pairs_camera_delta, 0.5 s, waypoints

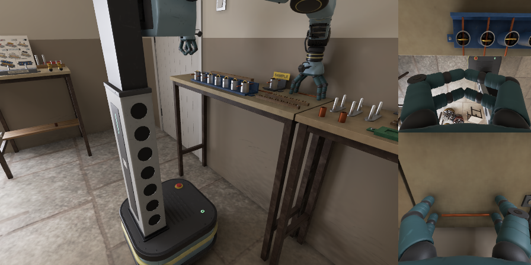R 463 -168 880, 3 90 44, -57 -35 74, 107, tips 19 -61 131, 19 62 131, -19 61 131, -19 -61 131. L -59 -420 1131, 1 90 43, 57 35 -75, 0, tips 19 6 108, 19 -7 109, -19 -7 108, -19 6 108. Base. Camera 1063, -1 -90 -43

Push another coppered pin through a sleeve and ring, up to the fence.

R: position x=+0 y=+0 z=+0 grip=-16 thumb thumb_x=+0 thumb_y=+9 thumb_z=+0 index index_x=+0 index_y=-8 index_z=+0 middle middle_x=+0 middle_y=-8 middle_z=+0 ring ring_x=+0 ring_y=+8 ring_z=+0 | L: position x=+0 y=+0 z=+0 thumb thumb_x=+0 thumb_y=-1 thumb_z=+0 index index_x=+0 index_y=+1 index_z=-1 middle middle_x=+0 middle_y=+2 middle_z=-1 ring ring_x=+0 ring_y=-2 ring_z=-1 | base forward=+0 left=+0 turn_left=+0.0
